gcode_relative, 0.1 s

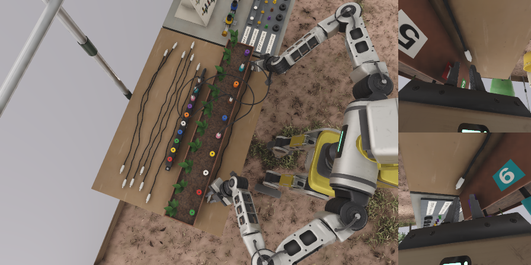R 443 -369 64, 43 -38 -82, 76 64 10, 24. L 444 336 48, 36 45 -81, -86 50 -11, 24. Base. Camera 520 276 1135, 7 -19 -98, -94 -33 0

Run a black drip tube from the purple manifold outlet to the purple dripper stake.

T1 G91 G1 X0.3 Y0.2 Z-4.7
